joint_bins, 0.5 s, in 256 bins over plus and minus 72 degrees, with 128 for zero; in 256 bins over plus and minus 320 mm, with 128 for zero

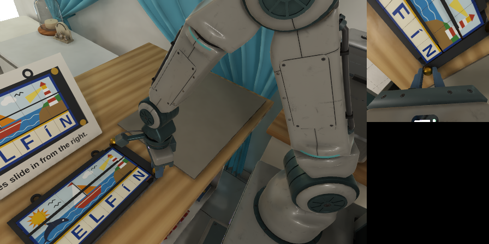R joints -23 23 -18 134 18 25 -61, 408 45 35, 0 1 -100, 78 -63 -1, 24. Torso joints 474. Camera 189 395 626, 29 -66 -70, -87 -48 9

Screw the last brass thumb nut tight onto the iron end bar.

107 132 103 128 152 132 214 35 128
